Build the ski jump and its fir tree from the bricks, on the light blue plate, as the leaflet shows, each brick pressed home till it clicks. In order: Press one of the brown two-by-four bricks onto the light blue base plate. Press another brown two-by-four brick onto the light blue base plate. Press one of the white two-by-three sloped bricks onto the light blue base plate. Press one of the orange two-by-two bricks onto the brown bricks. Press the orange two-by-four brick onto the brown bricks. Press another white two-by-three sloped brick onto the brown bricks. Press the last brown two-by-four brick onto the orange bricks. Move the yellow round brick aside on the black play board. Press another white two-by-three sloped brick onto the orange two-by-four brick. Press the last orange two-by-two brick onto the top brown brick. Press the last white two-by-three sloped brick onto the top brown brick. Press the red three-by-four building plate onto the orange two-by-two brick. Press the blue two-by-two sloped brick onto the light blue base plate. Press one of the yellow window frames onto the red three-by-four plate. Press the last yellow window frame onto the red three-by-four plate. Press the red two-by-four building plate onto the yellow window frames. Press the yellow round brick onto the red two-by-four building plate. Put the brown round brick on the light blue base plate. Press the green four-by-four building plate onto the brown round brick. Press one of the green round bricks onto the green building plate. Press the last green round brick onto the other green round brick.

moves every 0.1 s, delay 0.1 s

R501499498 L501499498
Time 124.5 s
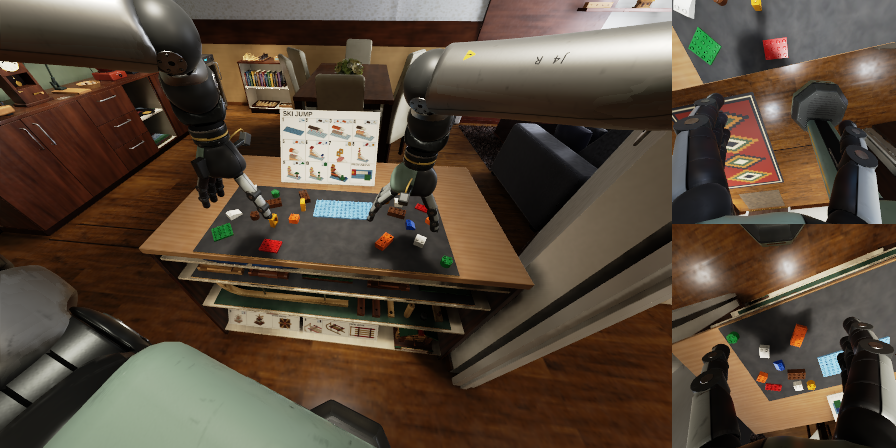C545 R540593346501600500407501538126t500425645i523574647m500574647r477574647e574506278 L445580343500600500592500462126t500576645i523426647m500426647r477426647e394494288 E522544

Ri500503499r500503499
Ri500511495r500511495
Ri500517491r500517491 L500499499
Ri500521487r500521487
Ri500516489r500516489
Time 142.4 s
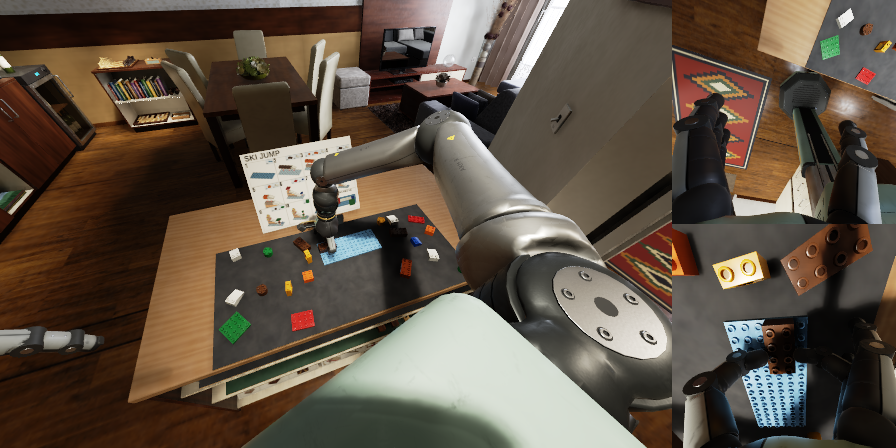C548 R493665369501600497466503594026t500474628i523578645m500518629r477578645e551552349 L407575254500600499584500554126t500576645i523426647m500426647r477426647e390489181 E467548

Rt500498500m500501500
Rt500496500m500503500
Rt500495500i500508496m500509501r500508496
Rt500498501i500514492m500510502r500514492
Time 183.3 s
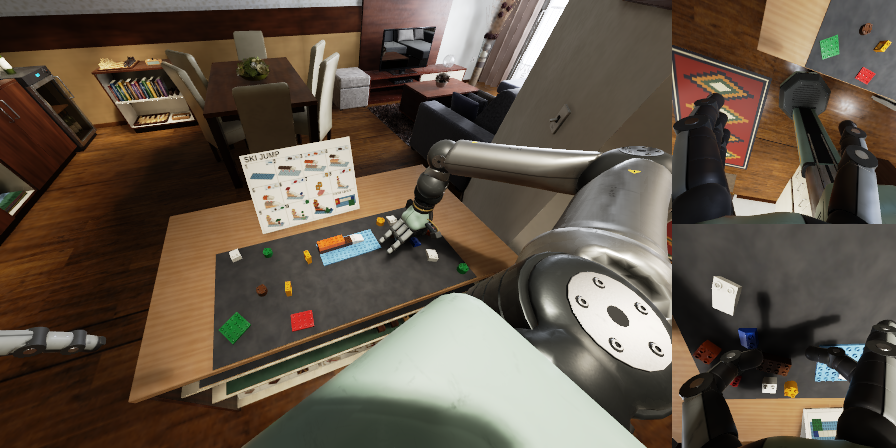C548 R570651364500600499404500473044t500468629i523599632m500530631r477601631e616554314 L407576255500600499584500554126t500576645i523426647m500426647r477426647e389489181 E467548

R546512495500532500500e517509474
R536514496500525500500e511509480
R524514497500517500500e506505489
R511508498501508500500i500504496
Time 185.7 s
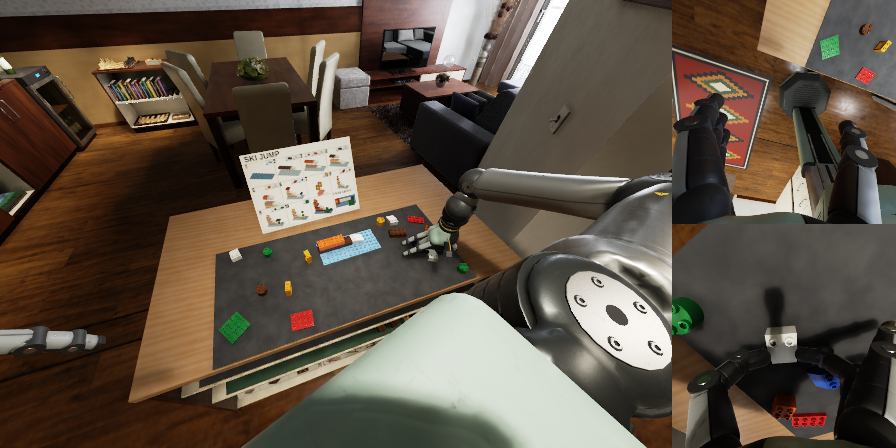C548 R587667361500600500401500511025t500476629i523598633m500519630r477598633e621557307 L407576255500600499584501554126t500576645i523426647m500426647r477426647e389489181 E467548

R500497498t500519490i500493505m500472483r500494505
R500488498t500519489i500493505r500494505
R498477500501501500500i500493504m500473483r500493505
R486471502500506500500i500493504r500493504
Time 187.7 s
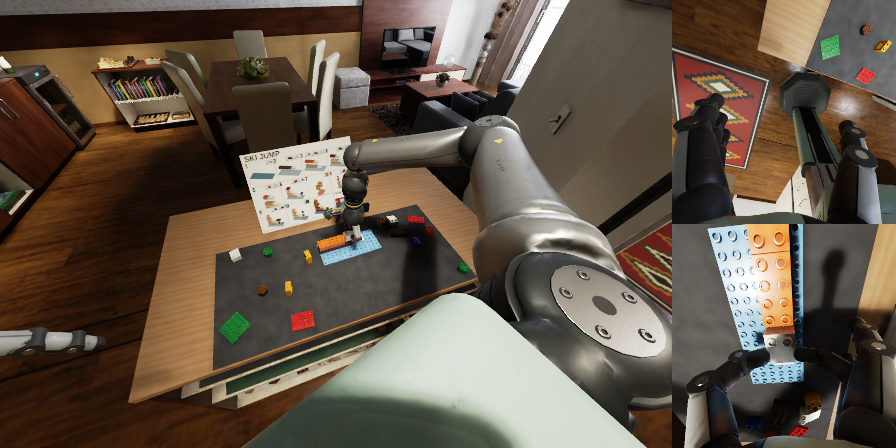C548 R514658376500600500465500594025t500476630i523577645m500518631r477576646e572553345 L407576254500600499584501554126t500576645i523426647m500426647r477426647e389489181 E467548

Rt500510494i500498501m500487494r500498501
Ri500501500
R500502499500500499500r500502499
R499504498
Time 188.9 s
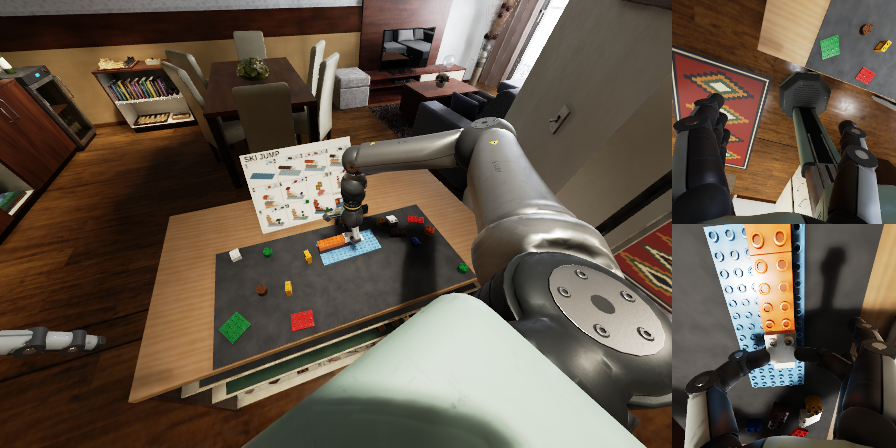C548 R513660376501600500465501594025t500476629i523578645m500518631r477578645e571554346 L407576255500600499584500554126t500576645i523426647m500426647r477426647e389489181 E467548

Rt500519489m500472481
R499501498
R499501497
R499501497
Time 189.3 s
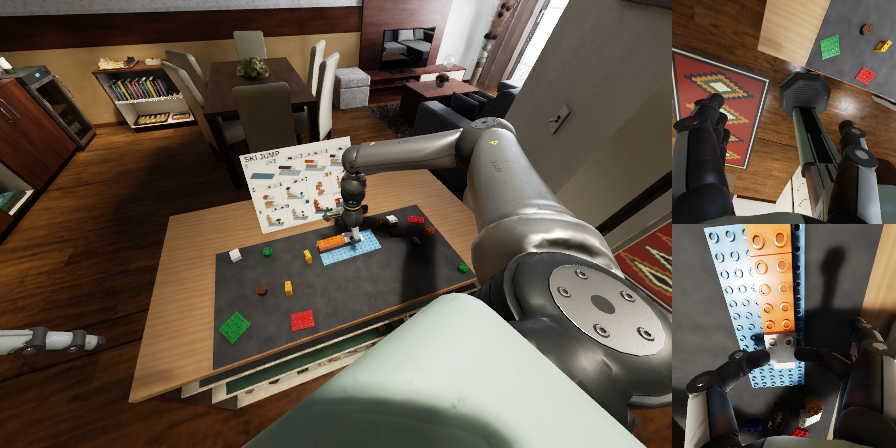C548 R513660376501600500465501594025t500476629i523578645m500518631r477578645e571554346 L407576255500600499584500554126t500576645i523426647m500426647r477426647e389489181 E467548

Rt500517490i500499501m500475484r500499500
Rt500519489m500472482
hold
Rm500472481
R500500498
hold
R500504498
R500508498
R500511498
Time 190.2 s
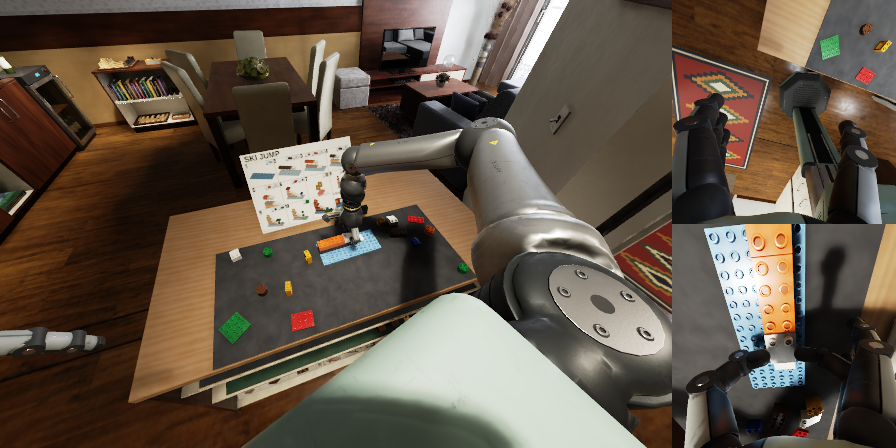C548 R513660376501600500465500594025t500476629i523577646m500519631r477577645e570554346 L407576255500600500584500554126t500576645i523426647m500426647r477426647e389489181 E467548

R500513498
hold
R500510498
hold
hold
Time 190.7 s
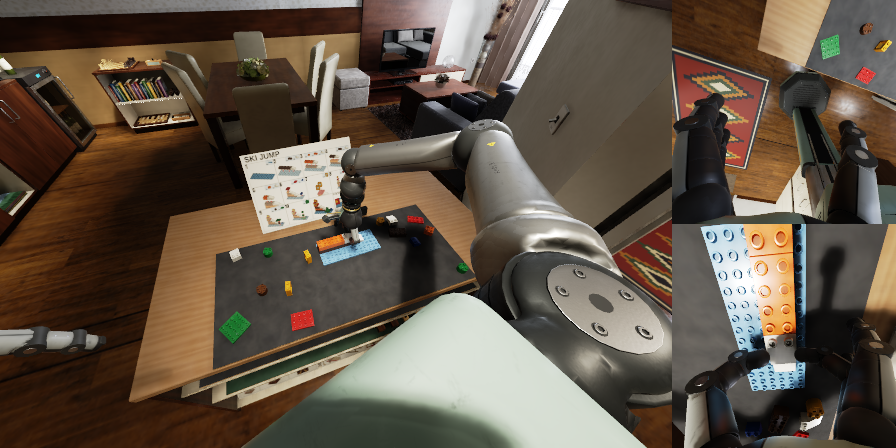C548 R513661377501600500465500594025t500476628i523577646m500519630r477577645e570555347 L407576255500600500584500554126t500576645i523426647m500426647r477426647e389489182 E467548

R500505498
R500501498t500514494m500478488
R500500498t500505498m500491497
Rt500500499m500499500
Rt500499499m500501500
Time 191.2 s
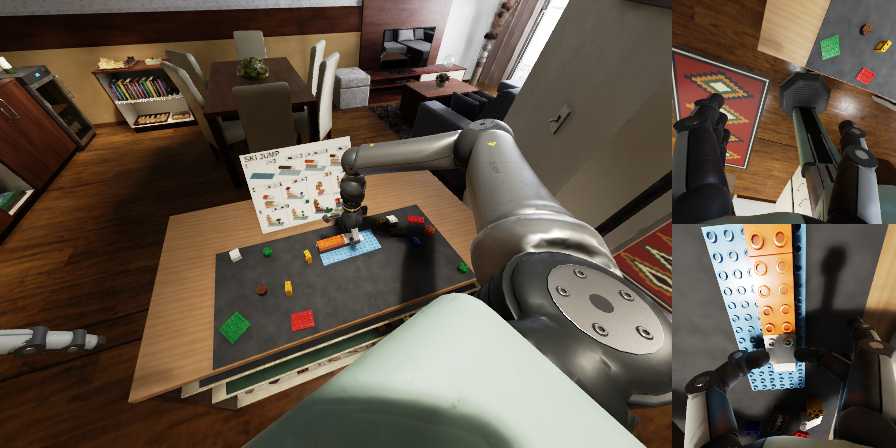C548 R513661376501600500465501594025t500475629i523577646m500518630r477577645e570554345 L407576255500600499584501554126t500576645i523426647m500426647r477426647e389489181 E467548

hold
Rt500498500m500502500
Rt500496500m500504500
Rt500495500i500508496m500509500r500508496
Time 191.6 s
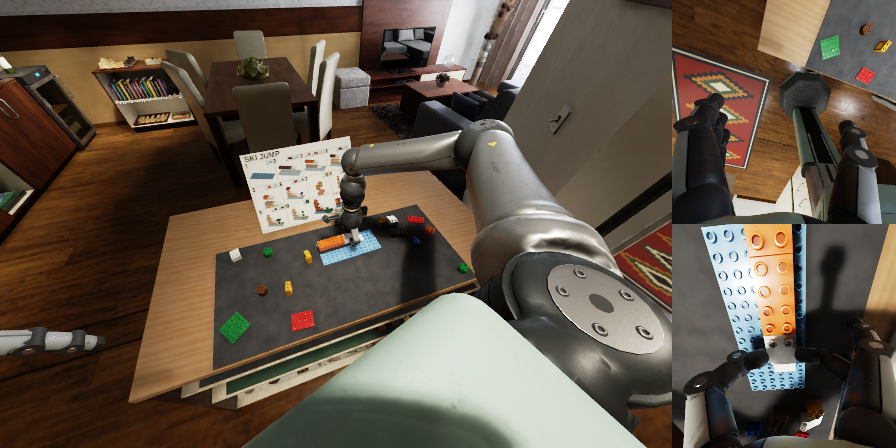C548 R513661376501600500465501594029t500473628i523577646m500520630r477577645e571554346 L407575255500600499584500554126t500576645i523426647m500426647r477426647e389489181 E467548

Rt500497500i500514492m500509500r500516491
Rt500499501i500514492m500505501r500517491
Ri500513491r500516489
Ri500512491r500511492
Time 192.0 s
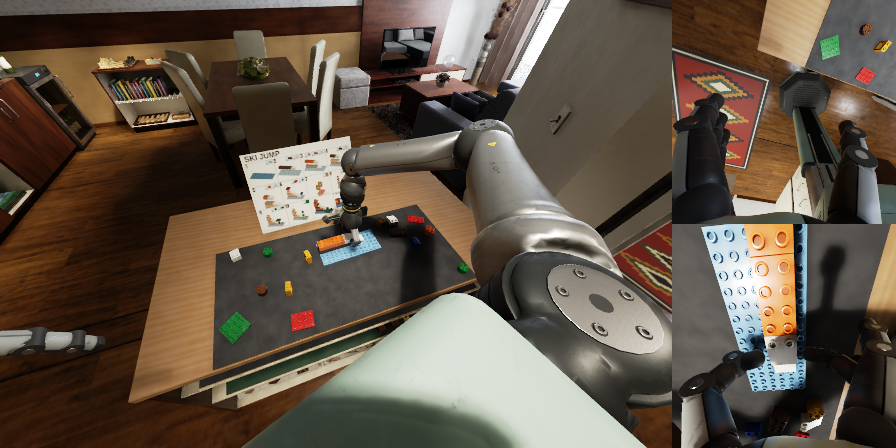C548 R513661376501600500465501594039t500471628i523590639m500528631r477593637e571554346 L407576254500600499584500554126t500576645i523426647m500426647r477426647e389489181 E467548

R501498499i500510493r500507494
R503490499500497500500t500498500m500502499
R505482500500492500500i500503497r500501499
R511483501501481500500i500501499m500502500
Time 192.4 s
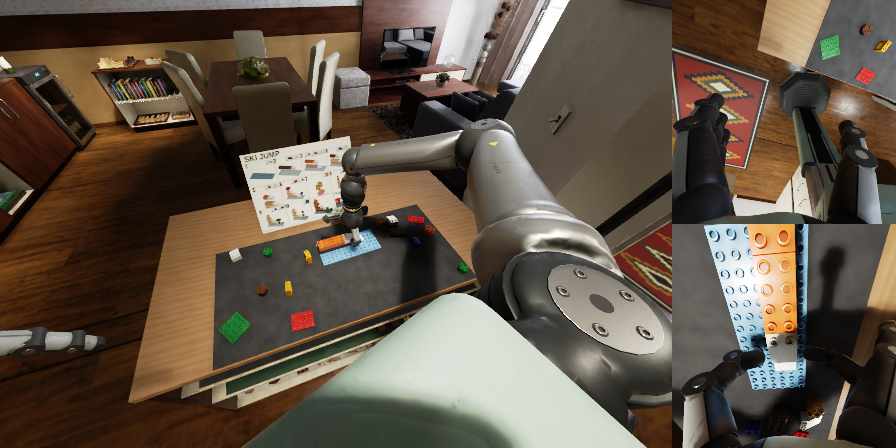C548 R514658375501600500462501592040t500470629i523601630m500528631r477600632e572553345 L407576254500600499584500554126t500576645i523426647m500426647r477426647e389489181 E467548

R518487502501470500500e511488496 Le500500502
R523491502500464499500t500499500i500501499r500503497
R523493503500462499500
R524495503501461500500r500503497
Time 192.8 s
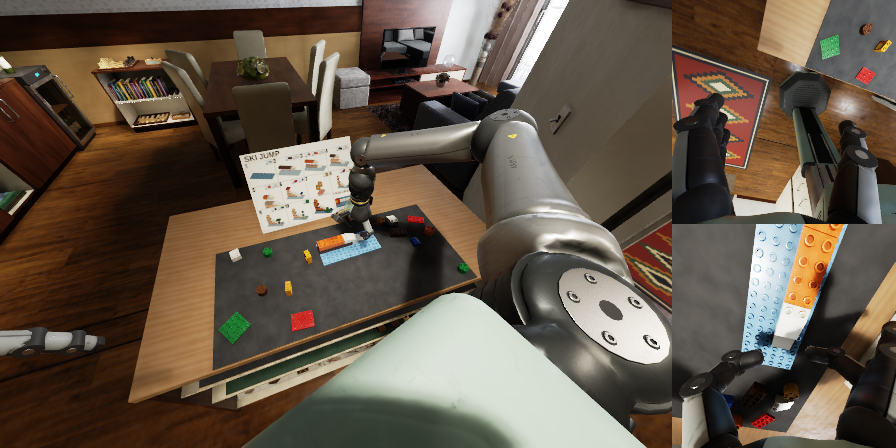C548 R521653377502600500425501566043t500469629i523602629m500530631r477600631e579548343 L407575254500600499584500554126t500576645i523426647m500426647r477426647e389489181 E467548

R524495503501461500500
R524495503500461500500e515494493
R524496503500460500500e514493493
R524497503501461499500e514496493
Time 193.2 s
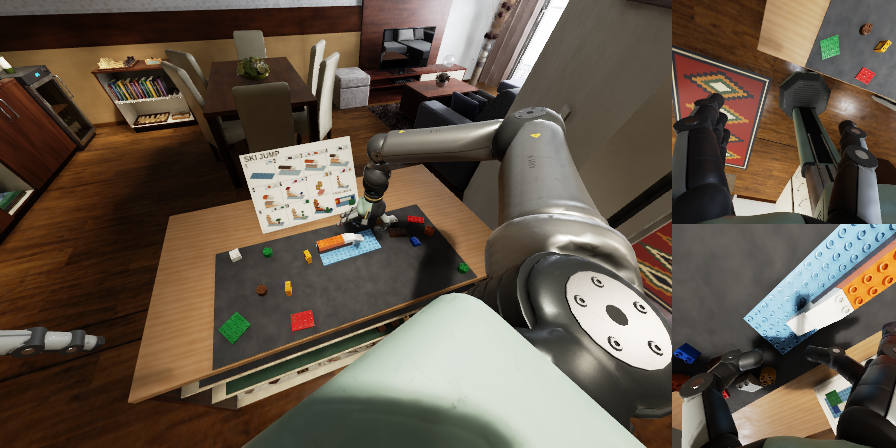C548 R533651379501600501400501505043t500469629i523602629m500530631r477600631e586546339 L407575254500600499584501554126t500576645i523426647m500426647r477426647e389489181 E467548

R524497502501460499500e513497493
R524498503501460500500
R524499503501461500500
R524500503500461499500e512505493
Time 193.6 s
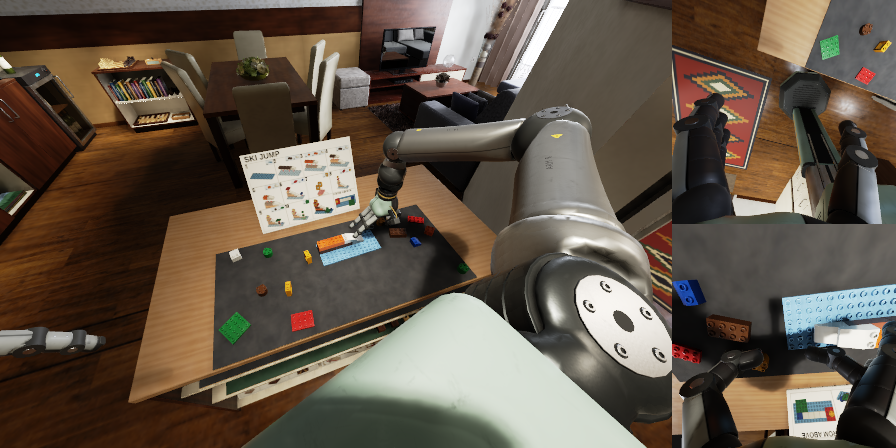C548 R543651380500600501411501455043t500469629i523602629m500530631r477600631e593546335 L407576255500600499584500554126t500576645i523426647m500426647r477426647e389489181 E467548

R523500503500461499500e510505494
R524501503501460500500e509503493
R523502504501461500500e511504493
R523505503501463500500
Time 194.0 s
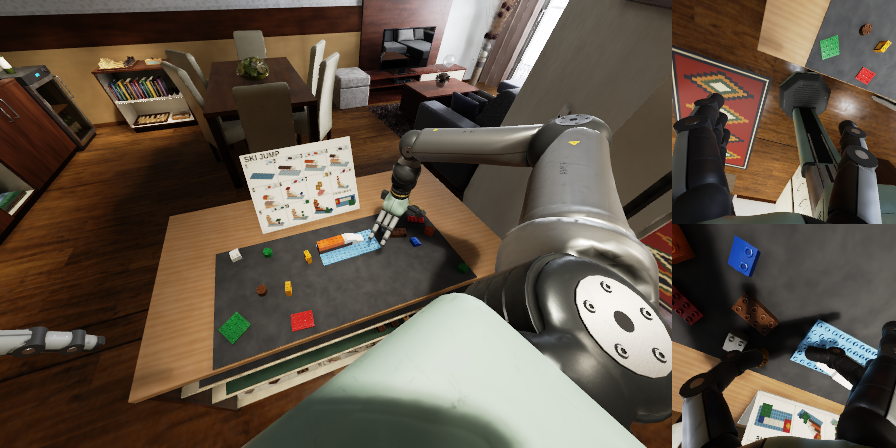C548 R554651383500600500459500409043t500469629i523602629m500530631r477600631e599548332 L407575255500600499584501554126t500576645i523426647m500426647r477426647e389489181 E467548

R521507502500466500500
R516511501500473499500
R510513501501482499500e500508501
R505508501501491500500
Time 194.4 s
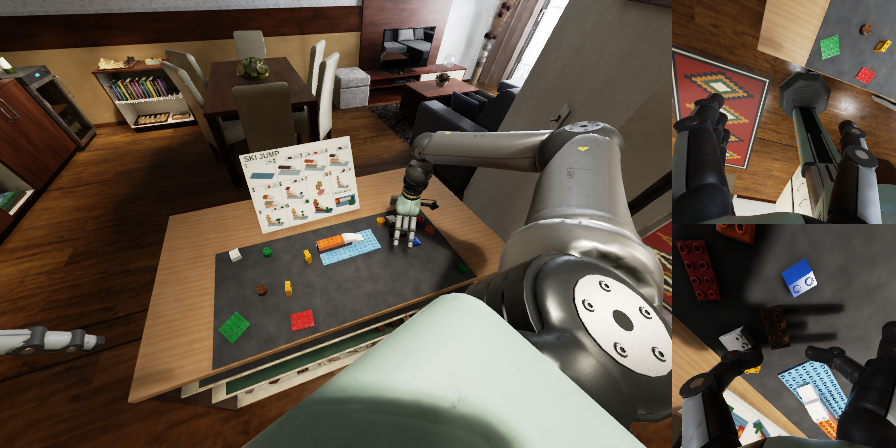C548 R561656383500600499496500400043t500469629i523602629m500530631r477600631e600550330 L407575255500600499584501554126t500576645i523426647m500426647r477426647e389489181 E467548

hold
hold
R499498498
hold
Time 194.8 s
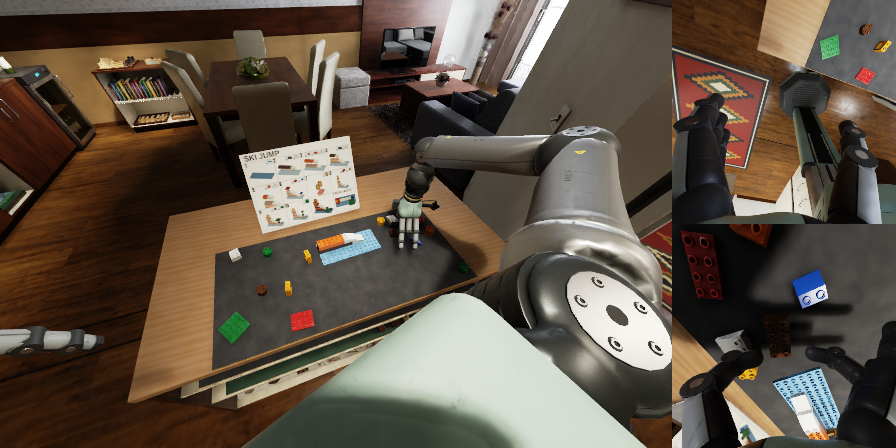C548 R562657384500600500501500400043t500469629i523602629m500530631r477600631e601551330 L407575255500600499584501554126t500576645i523426647m500426647r477426647e389489181 E467548

hold
hold
R499499498
hold
hold
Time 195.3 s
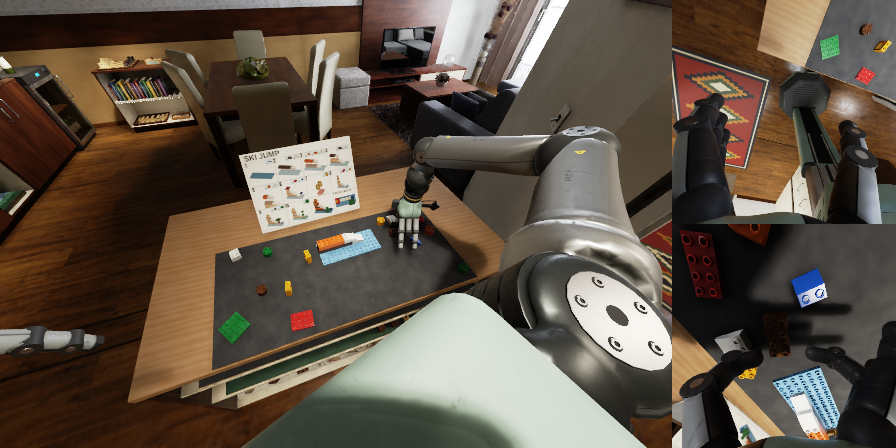C548 R562657384500600500500500400043t500469629i523602629m500530631r477600631e601551330 L407575255500600499584501554126t500576645i523426647m500426647r477426647e389489181 E467548

hold
R499500500500499500500
R498503502
R498506503500499500500
R499509503500499500500
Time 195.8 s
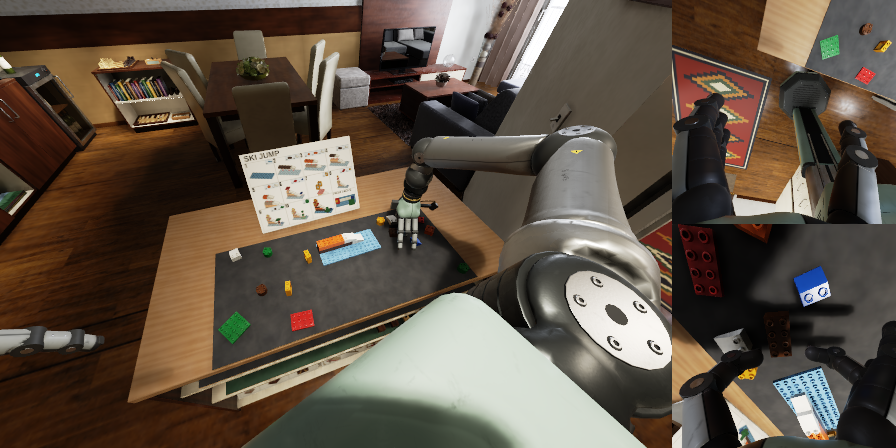C548 R561659385500600500502500400043t500469629i523602629m500530631r477600631e599551331 L407575255500600499584501554126t500576645i523426647m500426647r477426647e389489181 E467548

R499513502
R499515500t500503500m500498500r500503498
R500512499t500506500m500494500
R500508499t500509500m500491500
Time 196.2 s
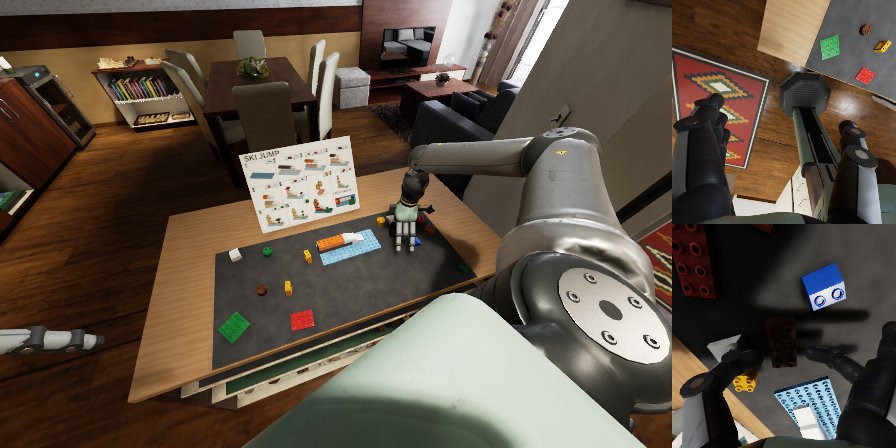C548 R561665385500600499502499400039t500471629i523602629m500528631r477601630e597553333 L407575255500600499584501554126t500576645i523426647m500426647r477426647e389489181 E467548

Rt500511500m500489500
Rt500510500m500489500
R499499499t500505500m500498500
R499498498t500498498i500498502m500494496r500498502
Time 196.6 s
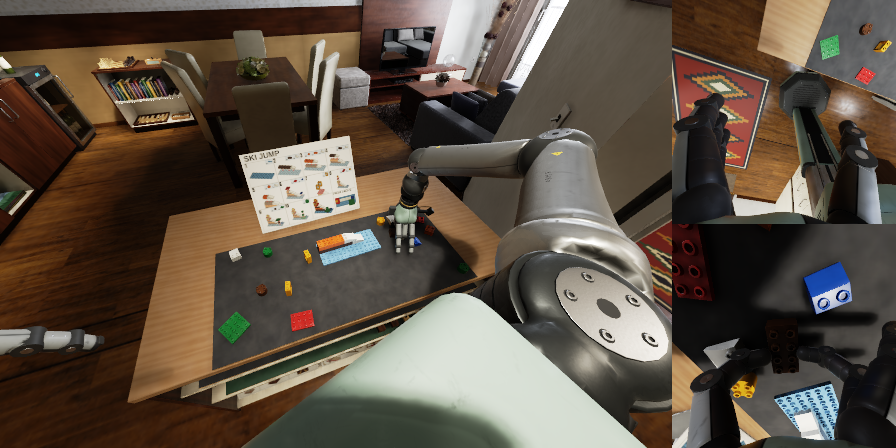C548 R561666386500600500502500400026t500478630i523602629m500521632r477602629e596553333 L407575255500600499584501554126t500576645i523426647m500426647r477426647e389489181 E467548

R499488498500499500500i500497503r500496503
R495476497t500501498i500496503m500492497r500495504
R479470493500497500500t500504498i500496504r500496503
R461470488500494500500t500505498i500496503r500497503
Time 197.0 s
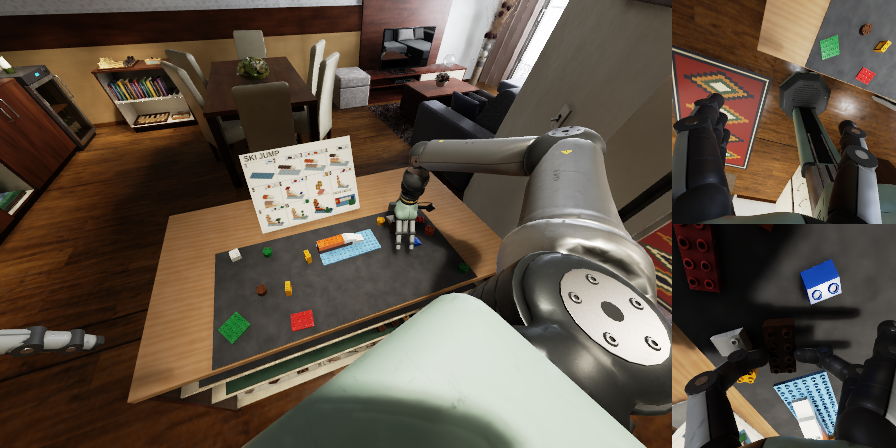C548 R557657384499600500505500400025t500475629i523599632m500518630r477598633e597551332 L407575255500600499584501554126t500576645i523426647m500426647r477426647e389489181 E467548

R447476484500493499500t500506497i500496503m500493497r500497503e479489514
R439481482500492499500t500507497i500499501m500491497r500496503e471489518
R437487482500491500500m500490496r500500499e466491519
R438490482500491500500t500508497i500504497m500489495r500501499
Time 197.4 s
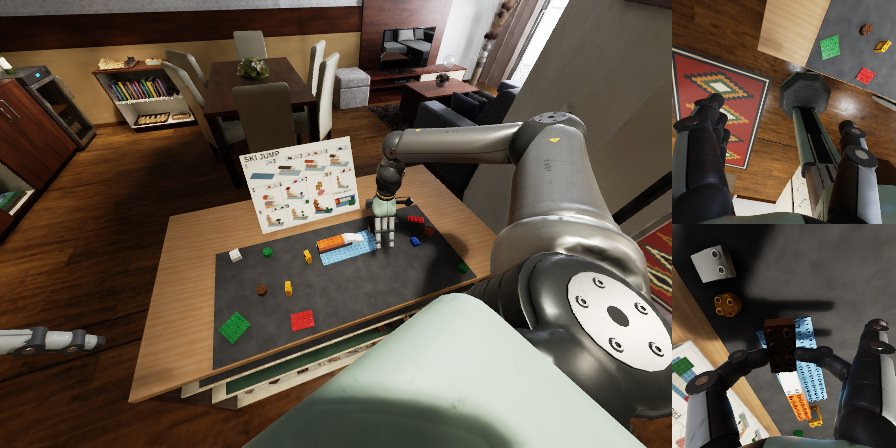C548 R532650378500600500516500401025t500476629i523595636m500518631r477594636e587547339 L407575255500600499584501554126t500576645i523426647m500426647r477426647e389489181 E467548

R436492481500491500500m500488494r500498501
R439496481500491500500t500509496m500487494r500496503
R441499483500492500500
R447503485500493500500t500510496i500499501m500485493r500497502e452500511
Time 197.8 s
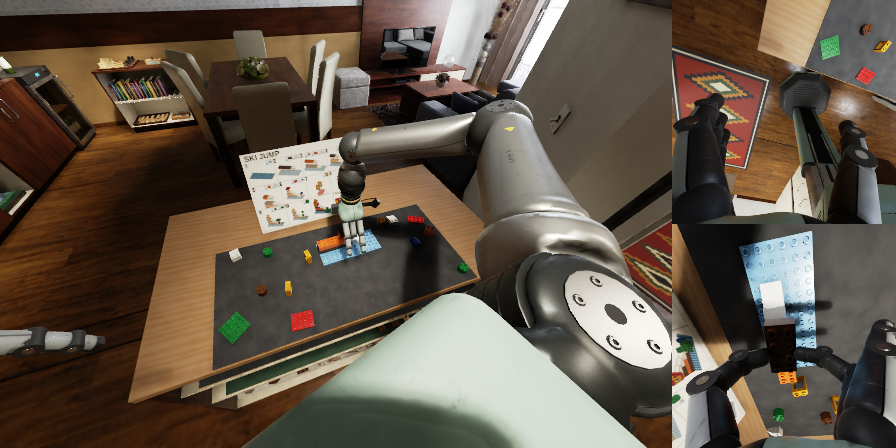C548 R502648370501600500531500405025t500476629i523597634m500519631r477592637e568546346 L407575255500600499584501554126t500576645i523426647m500426647r477426647e390489181 E467548

R461509488499494501500
R476512493t500511495m500483491r500497502
R491508497500499501500
Rt500512494i500498501m500482490
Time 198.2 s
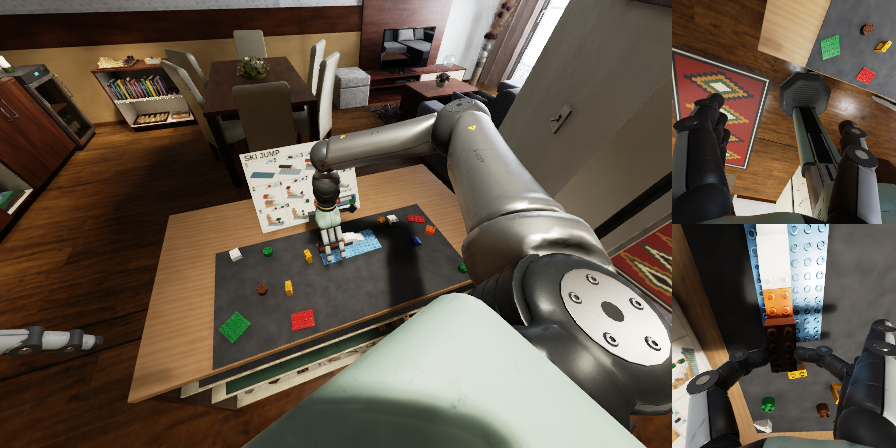C548 R493652367500600500535500406025t500476630i523596635m500519631r477590639e557547348 L407575254500600499584500554126t500576645i523426647m500426647r477426647e390489181 E467548

R502500499m500481489r500498501
hold
Rt500513493i500496503m500480488r500498501
Ri500494504m500479488r500498501
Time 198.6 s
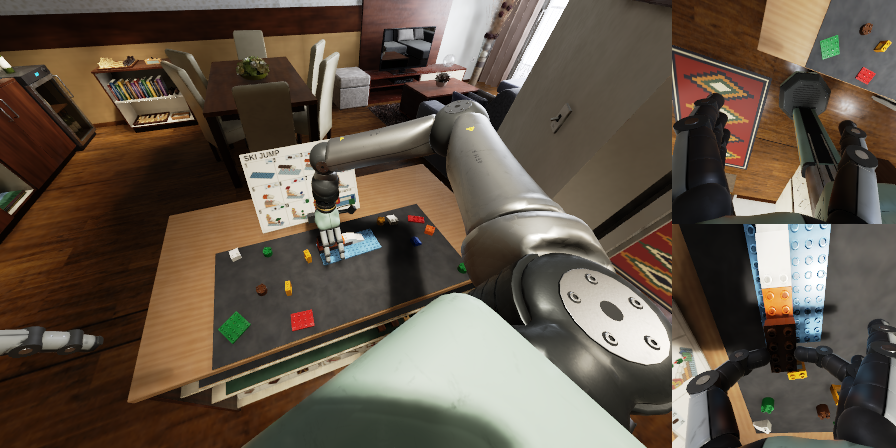C548 R493652367500600500535500406025t500476630i523593637m500519631r477587640e557547348 L407575254500600499584500554126t500576645i523426647m500426647r477426647e390489181 E467548

R501499500t500514492m500478487r500498501
R502499500
Rt500515491i500497502m500477486r500498501
hold
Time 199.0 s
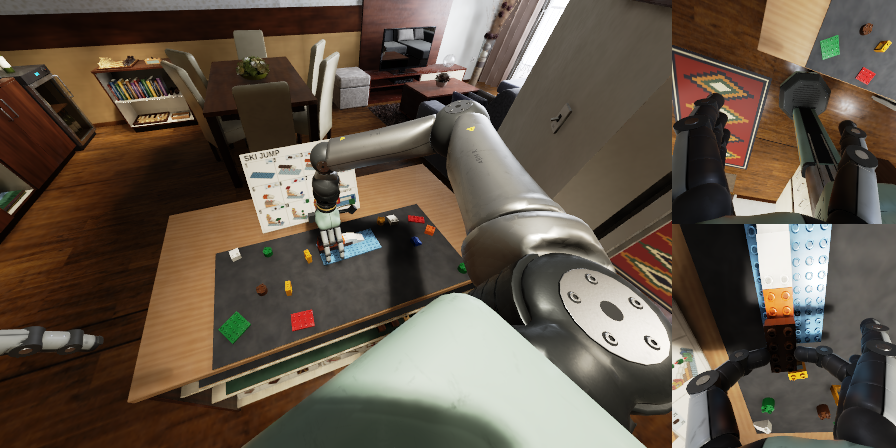C548 R493652367500600500535500406025t500476630i523587641m500519631r477585641e557547348 L407575254500600499584500554126t500576645i523426647m500426647r477426647e390489181 E467548

Rt500516491i500497502m500476485r500497502
hold
Rt500517490m500474483r500497502
R500500499500500499500
R499501499
